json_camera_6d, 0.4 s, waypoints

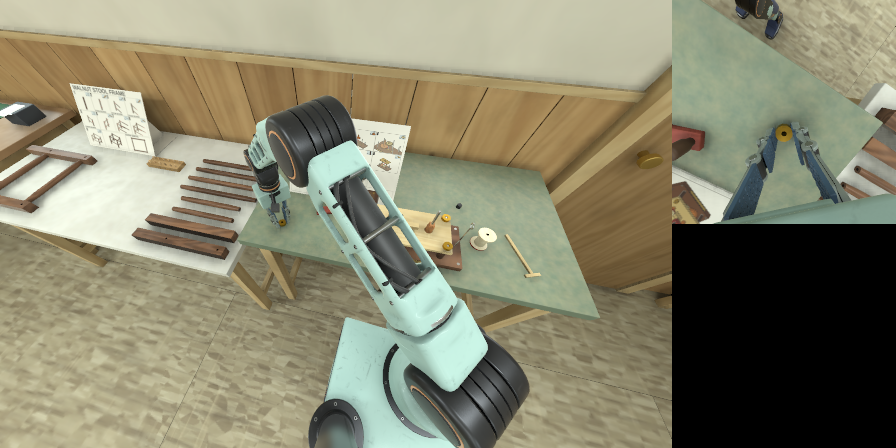R -200 -14 821, -1 57 82, -83 45 -32, 27. Base. Camera 692, 0 -57 -82
{"arm": {"position": [-0.200, -0.014, 0.821], "rotation": [0.553, 0.685, -0.474, -0.833, 0.451, -0.320], "gripper": 0.027}, "base": [0.000, 0.000, 0.000]}

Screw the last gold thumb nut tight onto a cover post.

{"arm": {"position": [-0.186, -0.029, 0.800], "rotation": [0.651, 0.625, -0.432, -0.759, 0.532, -0.375], "gripper": 0.000}, "base": [0.000, 0.000, 0.000]}
